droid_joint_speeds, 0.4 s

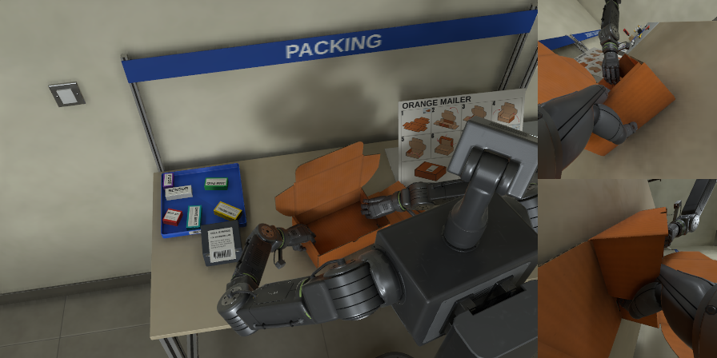R joints 40 50 -83 98 32 -13 -33, 482 -131 23, 66 1 -75, -2 100 0, 0, tips 14 37 101, 18 47 104, 4 47 104, -11 46 102, -24 46 92. L joints 33 42 -62 81 112 -47 -86, 446 115 21, 5 -30 -95, -4 95 -30, 5, tips 14 -31 102, 17 -47 102, 3 -49 102, -10 -50 101, -24 -71 91. Torso joints 832. Base. Camera -295 492 1327, 61 -22 -76, -40 -92 -5

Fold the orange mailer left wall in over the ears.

[-0.01, 0.00, 0.01, 0.01, -0.01, -0.01, 0.00, 1.00, 0.000, 0.000, 0.000, 0.000, 0.000, 0.000, 0.000, -0.003, -0.001, 0.000, 0.000, 0.000, 0.004, -0.001, -0.001, 0.00, 0.00, 0.00, 0.01, 0.00, 0.00, 0.00, 0.90, -0.011, 0.081, 0.044, 0.002, -0.031, 0.011, 0.000, -0.010, 0.002, 0.000, -0.007, 0.000, -0.003, -0.016, -0.003, 0.000, 0.000, 0.000, 0.000]
